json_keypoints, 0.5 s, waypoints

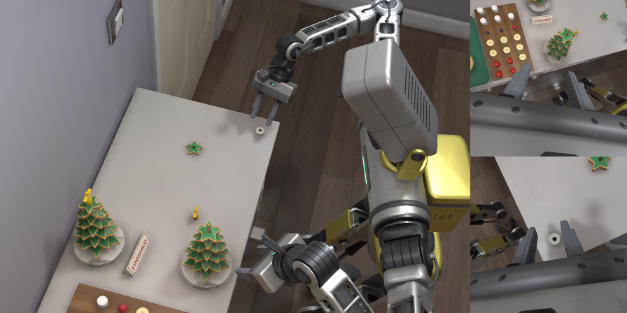R 318 -296 84, 29 50 -81, 87 -50 0, 38. L 375 258 359, 43 -38 -82, -66 -75 0, 55. Base. Camera 483 806 1564, -5 -55 -84, -100 0 6
{"right": {"points": [283.2, -355.9, 181.4, 293.4, -281.4, 83.5, 343.3, -310.2, 83.7]}, "left": {"points": [322.9, 303.8, 456.7, 349.9, 229.7, 358.7, 399.6, 286.2, 358.6]}, "base": [0.0, 0.0, 0.000]}

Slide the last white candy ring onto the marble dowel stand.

{"right": {"points": [280.8, -361.9, 145.7, 290.6, -288.2, 47.2, 340.5, -317.1, 47.5]}, "left": {"points": [323.3, 304.0, 456.3, 350.4, 229.9, 358.3, 400.1, 286.5, 358.2]}}
